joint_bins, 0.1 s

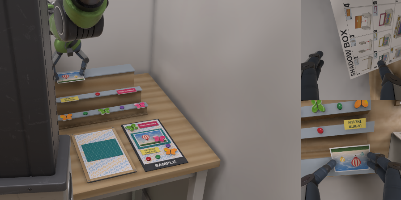R joints -22 34 47 -39 -88 -78, 632 -75 120, 0 0 -100, -24 97 0, 74, tips 0 -44 144, 12 47 146, -12 47 146. L joints 17 6 114 -13 -113 -19, 553 395 285, 67 23 -71, -74 9 -66, 126, tips 0 75 145, 12 -74 147, -12 -74 147. Torso joints 788. Camera -584 -170 740, 85 -14 -51, -13 -99 5

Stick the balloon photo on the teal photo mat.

128 127 133 128 125 126 101 128 130 127 128 126 128 128 126 128 128 128 128 128 128 128 255 128 128 128 128 128 128 128 128 128 128
